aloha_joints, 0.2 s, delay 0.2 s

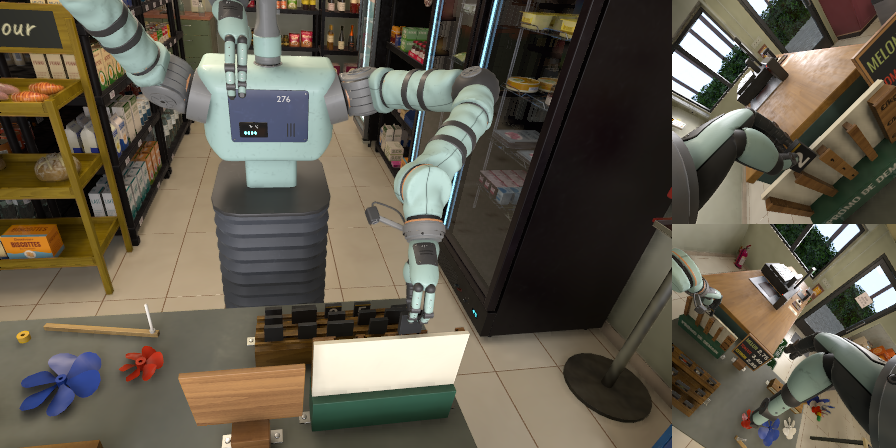R joints 139 55 -85 104 -110 103 -134, 404 -40 540, 0 0 -100, 100 0 0, 81, tips 13 -10 103, 18 89 104, 3 90 105. L joints 98 61 -103 90 75 -45 79, 627 217 247, 12 -4 -99, -99 5 -13, 5, tips 13 -30 104, 17 -48 105, 3 -47 105. Torso joints 304. Base. Camera 1074 8 701, -83 15 -53, 14 99 5
[1.712, 1.064, -1.789, 1.563, 1.310, -0.789, 1.381, 0.06, 0.013, -0.030, 0.104, 0.017, -0.048, 0.105, 0.003, -0.047, 0.105, 2.432, 0.960, -1.488, 1.809, -1.913, 1.806, -2.344, 1.00, 0.013, -0.010, 0.103, 0.018, 0.089, 0.104, 0.003, 0.090, 0.105, 0.304, 0.000, 0.000, 0.000]

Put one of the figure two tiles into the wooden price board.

[1.691, 1.054, -1.815, 1.542, 1.275, -0.702, 1.350, 0.03, 0.013, -0.030, 0.104, 0.017, -0.048, 0.105, 0.003, -0.047, 0.105, 2.440, 0.960, -1.488, 1.803, -1.911, 1.811, -2.351, 1.00, 0.013, -0.010, 0.103, 0.018, 0.089, 0.104, 0.003, 0.090, 0.105, 0.302, 0.000, 0.000, 0.000]
